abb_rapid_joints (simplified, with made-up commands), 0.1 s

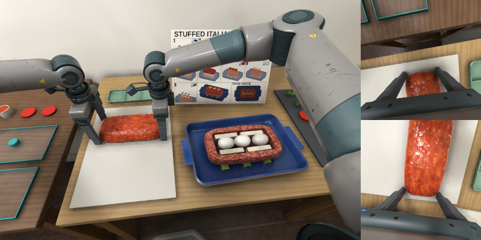R joints 95 17 -105 103 -89 75 -1, 554 -8 22, 0 0 -100, 100 -7 0, 104. L joints 96 43 -108 110 -90 76 -29, 570 231 22, 0 0 -100, 100 -7 0, 100. Torso joints 687. Base. Head -9 49. Camera 132 -10 548, 64 -10 -76, -15 -99 0
T_ROB_R: MoveAbsJ [94.7,16.6,-105.5,102.5,-88.8,75.0,-0.8], v10, fine, tool0;
T_ROB_R: g_MoveTo 104.2;
T_ROB_L: MoveAbsJ [96.3,43.5,-108.1,109.6,-90.4,75.7,-28.8], v10, fine, tool0;
T_ROB_L: g_MoveTo 100.3;
Set_torso [686.6];
Set_base [0.0,0.0,0.0];
Set_head [-8.6,49.5];

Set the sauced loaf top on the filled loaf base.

T_ROB_R: MoveAbsJ [94.7,16.6,-105.5,102.5,-88.7,75.0,-0.8], v10, fine, tool0;
T_ROB_R: g_MoveTo 101.2;
T_ROB_L: MoveAbsJ [96.2,43.3,-108.1,109.6,-90.3,75.7,-29.1], v20, fine, tool0;
T_ROB_L: g_MoveTo 97.3;
Set_base [0.0,0.1,0.0];
